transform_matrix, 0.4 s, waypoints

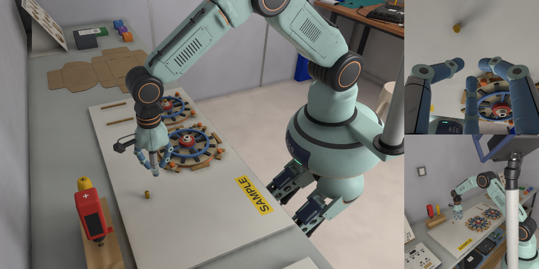R 546 65 85, -1 -1 -100, -16 -99 1, 24, tips 0 -21 147, 17 10 147, -17 10 147. Base. Camera 623 717 678, -25 -76 -60, -95 31 0
matrix: 0.987 -0.160 -0.010 0.546 -0.160 -0.987 -0.005 0.065 -0.009 0.007 -1.000 0.085; gripper: 0.024; thumb: 0.000 -0.021 0.147; index: 0.017 0.010 0.147; middle: -0.017 0.010 0.147
base: 0.000 0.000 0.000

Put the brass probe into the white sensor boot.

matrix: 0.987 -0.159 -0.004 0.583 -0.159 -0.987 0.000 0.104 -0.004 0.001 -1.000 0.084
